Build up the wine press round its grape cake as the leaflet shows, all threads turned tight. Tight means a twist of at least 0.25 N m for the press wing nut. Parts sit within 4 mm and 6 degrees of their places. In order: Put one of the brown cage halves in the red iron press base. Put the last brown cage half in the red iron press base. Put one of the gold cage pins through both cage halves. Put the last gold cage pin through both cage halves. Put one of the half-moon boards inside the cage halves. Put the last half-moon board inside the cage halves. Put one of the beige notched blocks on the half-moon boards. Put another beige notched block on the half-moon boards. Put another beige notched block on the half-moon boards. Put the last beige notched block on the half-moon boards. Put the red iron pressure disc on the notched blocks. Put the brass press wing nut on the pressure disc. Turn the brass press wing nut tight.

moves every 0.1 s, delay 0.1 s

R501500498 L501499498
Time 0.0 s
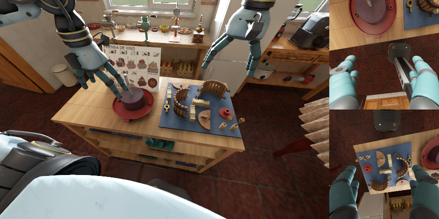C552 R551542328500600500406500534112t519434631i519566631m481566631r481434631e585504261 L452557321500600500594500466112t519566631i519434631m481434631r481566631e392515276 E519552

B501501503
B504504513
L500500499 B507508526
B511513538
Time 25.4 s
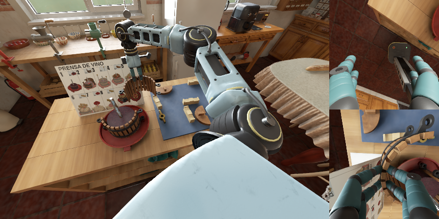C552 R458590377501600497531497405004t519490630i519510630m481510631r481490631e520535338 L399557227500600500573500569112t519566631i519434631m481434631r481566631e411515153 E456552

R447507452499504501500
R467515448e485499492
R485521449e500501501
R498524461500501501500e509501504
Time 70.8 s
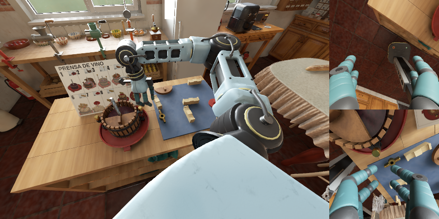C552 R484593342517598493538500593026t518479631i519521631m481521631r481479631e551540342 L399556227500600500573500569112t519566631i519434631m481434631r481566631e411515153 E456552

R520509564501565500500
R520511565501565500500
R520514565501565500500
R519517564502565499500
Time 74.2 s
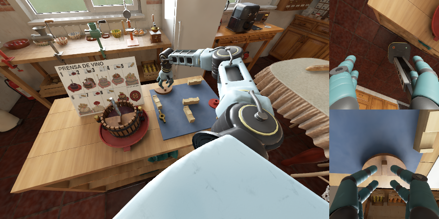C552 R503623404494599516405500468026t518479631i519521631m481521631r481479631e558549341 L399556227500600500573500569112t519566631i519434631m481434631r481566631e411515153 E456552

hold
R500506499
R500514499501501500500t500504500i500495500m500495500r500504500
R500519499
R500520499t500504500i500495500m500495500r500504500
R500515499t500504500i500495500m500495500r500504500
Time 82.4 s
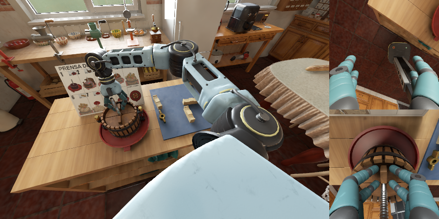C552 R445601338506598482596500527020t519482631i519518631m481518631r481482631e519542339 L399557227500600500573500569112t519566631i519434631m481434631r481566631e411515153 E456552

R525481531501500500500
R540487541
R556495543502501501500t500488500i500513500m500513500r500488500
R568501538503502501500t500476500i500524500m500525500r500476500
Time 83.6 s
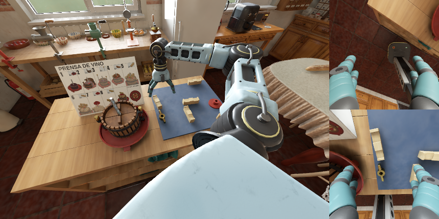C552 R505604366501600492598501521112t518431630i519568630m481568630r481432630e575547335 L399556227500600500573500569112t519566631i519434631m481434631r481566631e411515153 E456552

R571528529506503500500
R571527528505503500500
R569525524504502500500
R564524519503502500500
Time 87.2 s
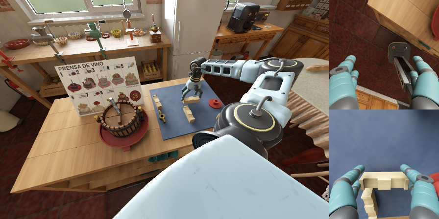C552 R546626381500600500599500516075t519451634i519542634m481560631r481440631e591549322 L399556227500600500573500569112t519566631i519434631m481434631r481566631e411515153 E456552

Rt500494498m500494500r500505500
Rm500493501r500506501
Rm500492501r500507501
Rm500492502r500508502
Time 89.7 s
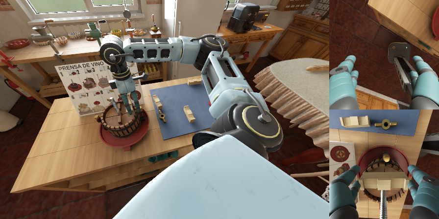C552 R463590333501600500530500405097t519443631i519557631m481560630r481441630e538541343 L399557227500600500573500569112t519566631i519434631m481434631r481566631e411515153 E456552

Rr500522503
Rm500477503
R501500499r500523503
Rm500476503
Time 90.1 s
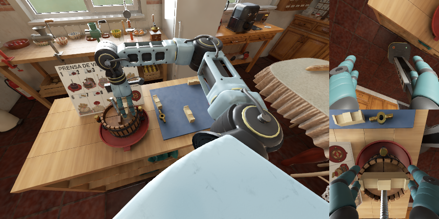C552 R461592331501600500526500403097t519443631i519557631m481560630r481441630e536541343 L399556227500600500573500569112t519566631i519434631m481434631r481566631e411515153 E456552

Rm500475503r500524503
R499501499499500501500
R497503499m500474503r500525503
R496504499r500526503
R497505499m500473503
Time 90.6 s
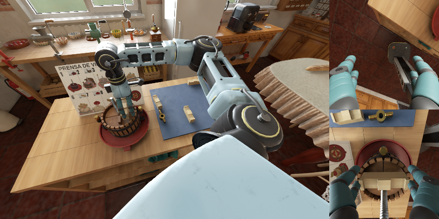C552 R460593331500600499526499403097t519443631i519557631m481559630r481441630e536541343 L399556227500600500573500569112t519566631i519434631m481434631r481566631e411515153 E456552

R499510499m500473502r500527503
R501514500m500472502
R502515500r500528503
R502512500m500471502
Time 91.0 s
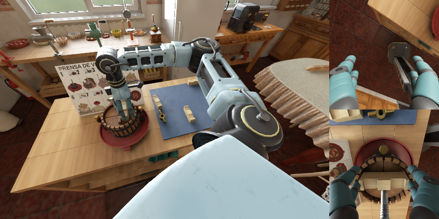C552 R459597331500600499526499403097t519443631i519557631m481559630r481440630e535543343 L399556227500600500573500569112t519566631i519434631m481434631r481566631e411515153 E456552

R501507499r500529503
R501503499m500470502r500530502
hold
Rm500469502r500531502
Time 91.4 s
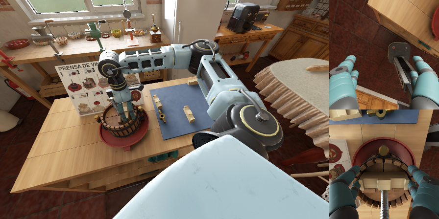C552 R459599331500600499526499403097t519443631i519557631m481559630r481440630e535544343 L399556227500600500573500569112t519566631i519434631m481434631r481566631e411515153 E456552

hold
Rr500532502
Rm500468502r500533502
Rm500468501
R502500500m500467501r500534502
hold
Rm500466501r500535502
hold
Rr500536501
Rm500465501
Rr500537501
Rt500488498i500512498m500477506r500524506
R502501500t500482494i500518494m500487504r500515505
Rt500485495i500516495m500490504r500512505
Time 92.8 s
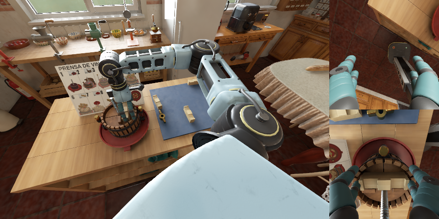C552 R459599331500600499526499403112t519433629i519566630m481560632r481440632e536544343 L399556227500600500573500569112t519566631i519434631m481434631r481566631e411515153 E456552

R502501500m500493503r500509503
Rm500495502r500506502
R501500500m500498501r500504501
Rm500501500r500501501
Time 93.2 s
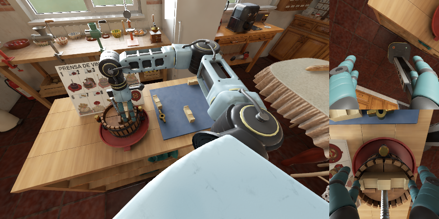C552 R460599332500600499526499403112t519425626i519575626m481562632r481439632e536544343 L399556227500600500573500569112t519566631i519434631m481434631r481566631e411515153 E456552

R502499499m500503499r500498500
R502499499m500505498r500495498
Rm500508497r500493497
Rm500510496r500490496
Rm500508496r500491496
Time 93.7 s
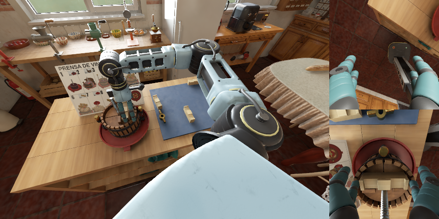C552 R460599331500600499526499403112t519425626i519575626m481568630r481433630e536544343 L399556227500600500573500569112t519566631i519434631m481434631r481566631e411515153 E456552

Rr500493497
Rm500503498r500496498
R501498500
R502493501r500499499
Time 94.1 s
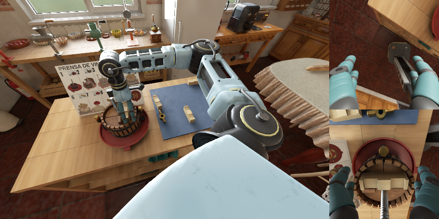C552 R460599331500600499526499403112t519425626i519575626m481574626r481426627e536544343 L399556227500600500573500569112t519566631i519434631m481434631r481566631e411515153 E456552

R505487503t500505503i500494503m500495503r500506503
R517487512500499501500r500506503
R531491523t500501500i500498501m500498501r500503502
R546500537500498500500t500504501i500493503m500493503r500508503
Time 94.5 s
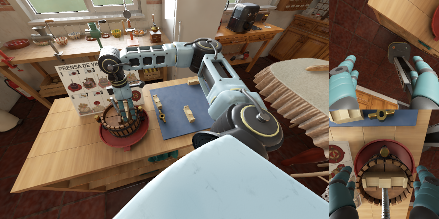C552 R463595334499600499527499404112t518429628i519571628m481571628r481430629e541543343 L399557227500600500573500569112t519566631i519434631m481434631r481566631e411515153 E456552

R554509547500497500500t500499500i500501500m500499501r500502501
R553521554500496499500t500504502i500494502m500493503r500508503
R547532557501495499500t500507503i500489504m500488504r500513504
R539542558501494499500t500501501i500501500m500501500r500497499e525511495
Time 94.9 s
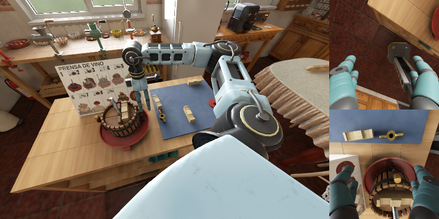C552 R479599349499600498530499405112t519432629i519567630m481566631r481435631e557546341 L399556227500600500573500569112t519566631i519434631m481434631r481566631e411515153 E456552

R533547558501494499500i500504499m500505498e515510496
R529546554501494500500e507509498
R526542548502495500500
R520535534
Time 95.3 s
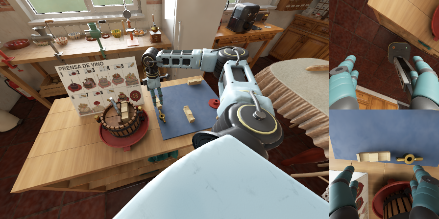C552 R490614369500600498537498407112t518431630i519568630m481568630r481432630e561550340 L399557227500600500573500569112t519566631i519434631m481434631r481566631e411515153 E456552

R513528520
R506517508
R502508502
hold
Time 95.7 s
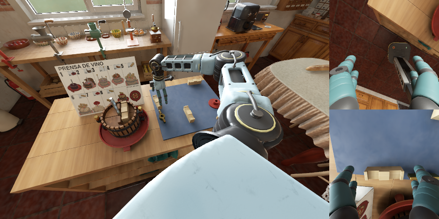C552 R495623376500600499539499408112t518431630i519569630m481569630r481431630e561552340 L399556227500600500573500569112t519566631i519434631m481434631r481566631e411515153 E456552

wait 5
R500499499
hold
hold
R500506499
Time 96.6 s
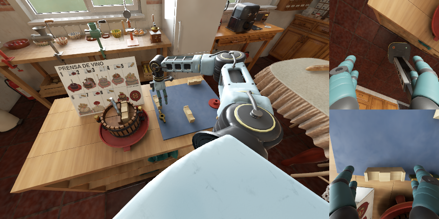C552 R494623376499600500539500408112t518431630i519569630m481569630r481431630e561552340 L399556227500600500573500569112t519566631i519434631m481434631r481566631e411515153 E456552

R501514498t500507501i500493501m500494501r500508501
R501519498500499499500t500512501i500488501m500488501r500512501
R501519498t500508501m500490501
R501514498t500505500
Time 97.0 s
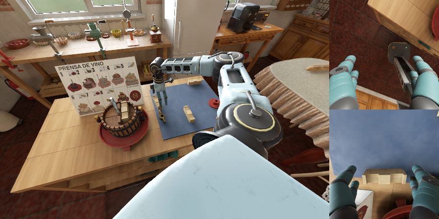C552 R494628376500600500539500408104t519440631i519560631m481561631r481440631e559553341 L399556227500600500573500569112t519566631i519434631m481434631r481566631e411515153 E456552

R501509499t500503500i500496501m500495501r500504501
R501504499t500507501i500491502m500488503r500512503
Rt500501500i500500501m500496501r500505501
Rt500498500i500502499m500495501r500505501
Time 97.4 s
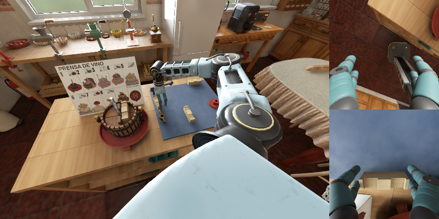C552 R495631376500600500539500408091t519446632i519553632m481560630r481440630e559554341 L399556227500600500573500569112t519566631i519434631m481434631r481566631e411515153 E456552

Rm500494501r500506501
R501499499i500502499
R501496499m500493502r500508502
R501489500m500492502r500509502
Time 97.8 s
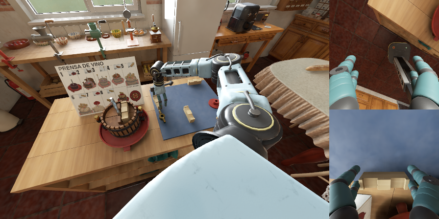C552 R495631376500600500539500408097t519443631i519556631m481560630r481439630e559554341 L399556227500600500573500569112t519566631i519434631m481434631r481566631e411515153 E456552

R500483500
R500480500m500491502r500510502
R500482499m500490502
R500488499m500489502r500511502
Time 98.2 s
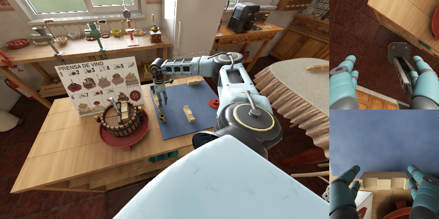C552 R495627376500600500539500408097t519443631i519556631m481560630r481440630e560553340 L399556227500600500573500569112t519566631i519434631m481434631r481566631e411515153 E456552

Rr500512503
R501497499m500488503
Rm500487503r500513503
Rm500486503r500514503
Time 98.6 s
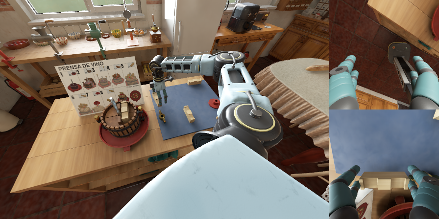C552 R495624376500600500539500408097t519443631i519556631m481560630r481440630e561552340 L399556227500600500573500569112t519566631i519434631m481434631r481566631e411515153 E456552

hold
R500495499m500485503r500515503
R499486498500498500500
R493473495500489500500m500484502r500516502
R484459491500474500500m500483502r500517502
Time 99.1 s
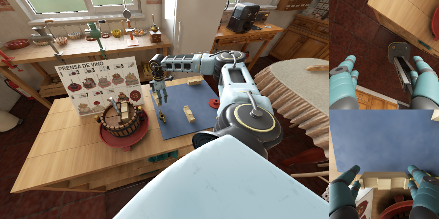C552 R494620375500600500542500409097t519443631i519556631m481560630r481440631e561551340 L399556227500600500573500569112t519566631i519434631m481434631r481566631e411515153 E456552

R471450487500458500500
R459447484500446500500m500482503r500518502e470484506
R448448482500438500500m500481503e458482507
R440450480500435500500r500519503e450482505
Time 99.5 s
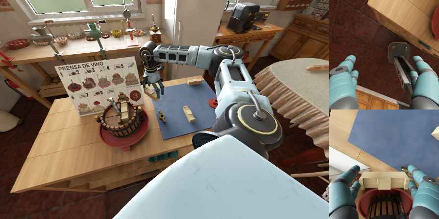C552 R481603371500600500585500447097t519443631i519556631m481560630r481441630e552546342 L399556227500600500573500569112t519566631i519434631m481434631r481566631e411515153 E456552

R436453478500434500500m500480503e441481502
R433457474500434501500m500479503r500520503
R432463467500434501500
R433471458500435501500m500478503r500521503
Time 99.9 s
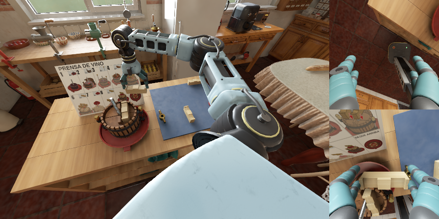C552 R459588363500600500597500523097t519443631i519556631m481560630r481441630e532540342 L399557227500600500573500569112t519566631i519434631m481434631r481566631e411515153 E456552

R436480449500435501500
R440489442500435501500m500477503r500522503
R450497438500435502500m500476503r500523503
R462504438500436502500
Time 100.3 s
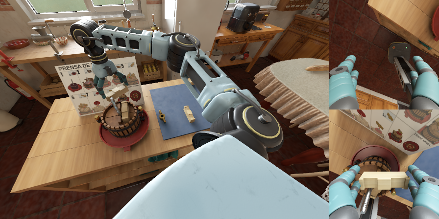C552 R438583345500600500554500584097t519443631i519556631m481559630r481441630e513538336 L399557227500600500573500569112t519566631i519434631m481434631r481566631e411515153 E456552

R478509444500440501500m500475503r500524503
R494513453500446501500
R505515466499456501500m500474503r500525503
R510518478499469501500
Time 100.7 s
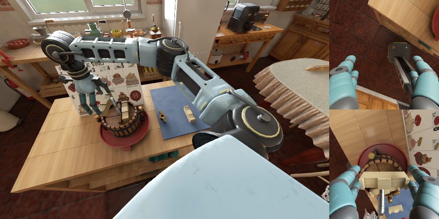C552 R432587328500600500490500600097t519443631i519556631m481559630r481441630e509540334 L399557227500600500573500569112t519566631i519434631m481434631r481566631e411515153 E456552

R509515489499481500500m500473503r500526503
R506510495r500527503
R503504498
Rm500472503r500528503
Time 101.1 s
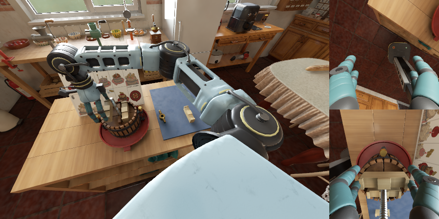C552 R434591325500600500474500597097t519443631i519556631m481559631r481440630e510542335 L399557227500600500573500569112t519566631i519434631m481434631r481566631e411515153 E456552

Rr500529503
Rm500471502
Rr500530503
Rm500470502
R502499501m500469502
R503499501r500531502
Rm500468502
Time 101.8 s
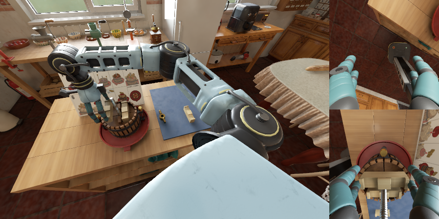C552 R434591325500600499474501597097t519443631i519556631m481559631r481441631e510542335 L399557227500600500573500569112t519566631i519434631m481434631r481566631e411515153 E456552

Rr500532502
hold
Rm500467501r500533502
hold
Rm500466501r500534502
R504502500m500466501r500535501
R506504500m500465501
R507506500500499501500r500536501
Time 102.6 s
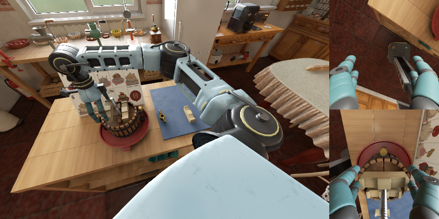C552 R435592325500600499474500597097t519443631i519556631m481559631r481441631e511542336 L399557227500600500573500569112t519566631i519434631m481434631r481566631e411515153 E456552

R506506500
R504510500m500464501
R503514500r500537501
R502515500m500463501
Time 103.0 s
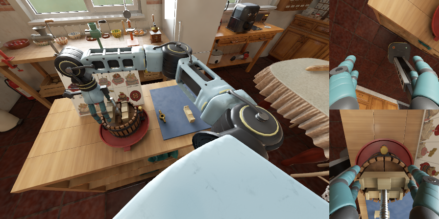C552 R436595325499600499473500596097t519443631i519556631m481559631r481441631e512544337 L399557227500600500573500569112t519566631i519434631m481434631r481566631e411515153 E456552

R501513500m500463500r500538500
Rm500462500
Rr500539500
Rr500539500
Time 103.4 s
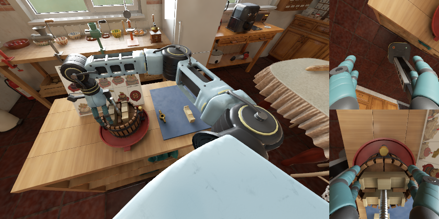C552 R436599325499600499473500596097t519443631i519556631m481559631r481441631e513545337 L399557227500600500573500569112t519566631i519434631m481434631r481566631e411515153 E456552

Rm500461500r500540500
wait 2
R502500500t500488498i500513498m500473506r500528506
R502501500t500482495i500519495m500483505r500518505
Rt500485495m500486505r500515505
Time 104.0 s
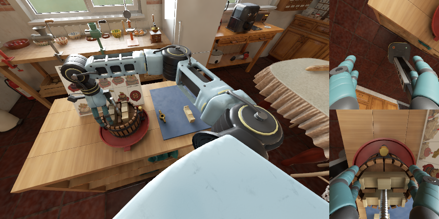C552 R436598325499600500473500596112t519432629i519566630m481560632r481441632e512545337 L399557227500600500573500569112t519566631i519434631m481434631r481566631e411515153 E456552

R501501500m500488503r500512503
R501500500m500491503r500509503
R501500500500500500500m500493502r500506501
R502500500m500496501r500503500
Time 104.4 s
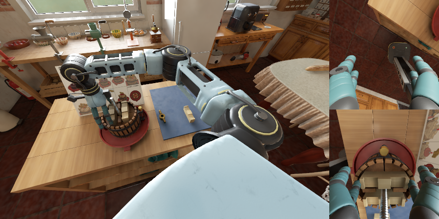C552 R436598325499600500473500596112t519425626i519575626m481561632r481440632e512545337 L399557227500600500573500569112t519566631i519434631m481434631r481566631e411515153 E456552

R502499500m500499500r500500499
Rm500502499r500497499
Rm500504498r500495498
Rm500507498r500493498
Rm500510496r500490496
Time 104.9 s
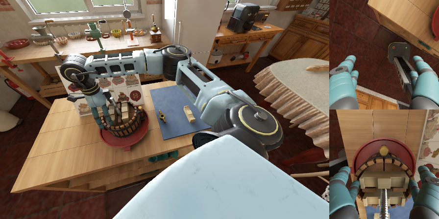C552 R436598325499600500473500596112t519425626i519575626m481564631r481436630e512545337 L399557227500600500573500569112t519566631i519434631m481434631r481566631e411515153 E456552

Rm500510496r500491496
Rr500493497
Rm500504498r500496498
R502496500
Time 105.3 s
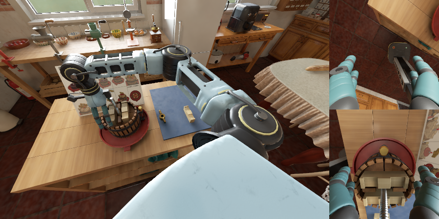C552 R436598325499600500473500596112t519425626i519575626m481574627r481426627e513545337 L399557227500600500573500569112t519566631i519434631m481434631r481566631e411515153 E456552

R502488500m500501499
R510481502t500503501i500495502m500495502r500503501
R524478506t500507503i500490505m500489505r500509504
R543481512t500505503i500495503m500495503r500505503
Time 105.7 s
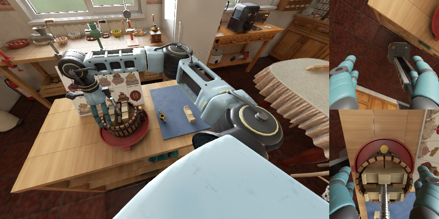C552 R439593326499600500473500596112t519428627i519571628m481571628r481428627e515543338 L399557227500600500573500569112t519566631i519434631m481434631r481566631e411515153 E456552

R562488517
R574497519i500496501m500497501r500502501e569498515
R580508519t500507503i500488504m500488504r500511504
R580518516t500501500i500501500m500501500r500500501
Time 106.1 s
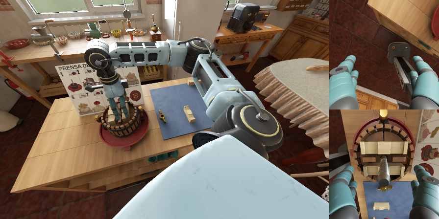C552 R461591332498600500473499596112t518432630i519565631m481565631r481434630e537542343 L399556227500600500573500569112t519566631i519434631m481434631r481566631e411515153 E456552

R579528513499501498500t500499499r500497499
R577534512r500495498
R575538513
R575538515t500499500i500501499
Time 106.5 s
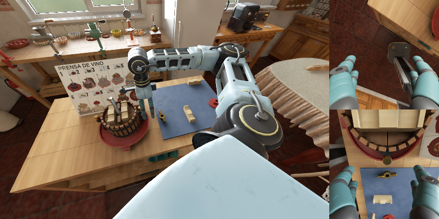C552 R486601336498600500474500597112t519431629i519568630m481568630r481431630e564547339 L399556227500600500573500569112t519566631i519434631m481434631r481566631e411515153 E456552

R575538517
R575536518
R575534519
R572531518
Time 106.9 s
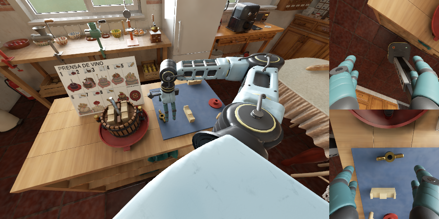C552 R512614343499600499474500597112t518431629i519569629m481569630r481431629e586549326 L399556227500600500573500569112t519566631i519434631m481434631r481566631e411515153 E456552

R568527516501501498500
R558521512
R544513507
R528507503
